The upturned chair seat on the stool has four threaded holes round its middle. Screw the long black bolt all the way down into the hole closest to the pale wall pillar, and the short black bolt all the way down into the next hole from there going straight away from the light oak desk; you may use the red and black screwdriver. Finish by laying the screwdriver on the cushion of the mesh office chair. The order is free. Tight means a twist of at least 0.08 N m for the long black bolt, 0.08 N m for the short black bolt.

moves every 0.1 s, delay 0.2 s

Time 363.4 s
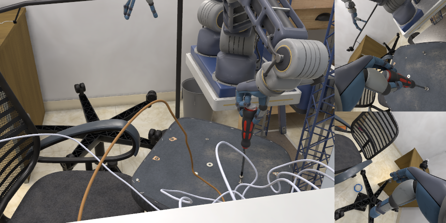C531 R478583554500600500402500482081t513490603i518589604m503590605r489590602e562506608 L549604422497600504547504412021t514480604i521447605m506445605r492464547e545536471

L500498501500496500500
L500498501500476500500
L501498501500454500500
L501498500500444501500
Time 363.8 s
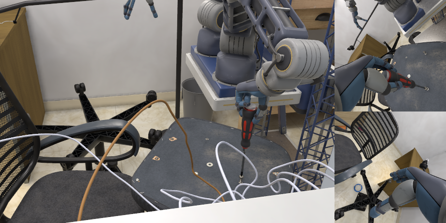C531 R478583554500600500402500482081t513490603i518589604m503590605r489590602e562506608 L549604422497600503559504420021t513480604i521447605m506445605r492464547e546535472

L500498500499442501500e507473528
L500498500499442500500
L500498500500442500500
L500498500500442500500
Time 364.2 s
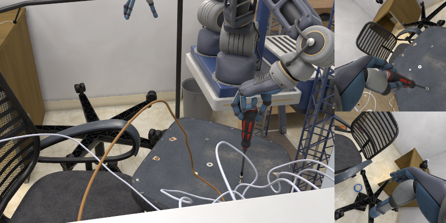C531 R478583554500600500402500482081t513490603i518589604m503590605r489590602e562506608 L549604421496600499600504493021t514480604i521447605m506445605r492464547e548524484

L501498500500443500500
L501499500500443500500
L501499500500446500500
L502500500499466500500
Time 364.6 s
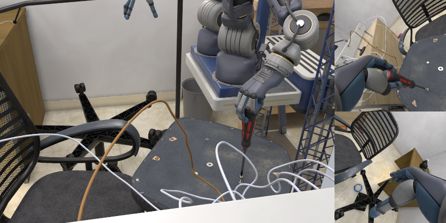C531 R478583554500600500402500482081t513490603i518589604m503590605r489590602e562506608 L549604421497600496570505571021t513480604i521447605m506445605r492464547e546514502

L502501500499492500500
L501500500500523499500
L500500500500547499500
L501500500500557500500
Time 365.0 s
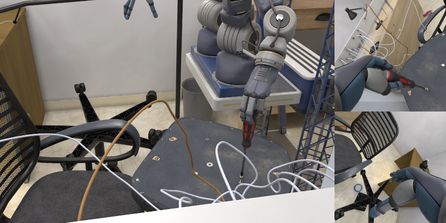C531 R478583554500600500402500482081t513490603i518589604m503590605r489590602e562506608 L549604421498600496558505581021t514480604i521447605m506445605r492464547e545513505

L501500501500559500500
L501500502500559500500
L502500502500558501500
L502500501501558501500
